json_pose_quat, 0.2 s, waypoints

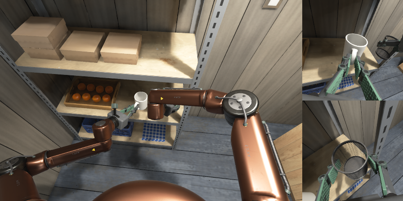R 727 -57 237, 68 -32 -66, -44 -90 -1, 78. L 655 164 257, 81 -37 -46, -41 -91 0, 14. Camera 148 8 1034, 59 6 -80, 10 -99 0
{"right": {"position": [0.727, -0.057, 0.237], "rotation": [0.089, 0.887, -0.205, 0.404], "gripper": 0.078}, "left": {"position": [0.655, 0.164, 0.257], "rotation": [0.108, 0.835, -0.181, 0.508], "gripper": 0.014}}

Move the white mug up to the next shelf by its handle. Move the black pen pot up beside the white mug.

{"right": {"position": [0.693, -0.057, 0.298], "rotation": [0.089, 0.888, -0.196, 0.406], "gripper": 0.069}, "left": {"position": [0.625, 0.154, 0.322], "rotation": [0.148, 0.816, -0.241, 0.503], "gripper": 0.000}}
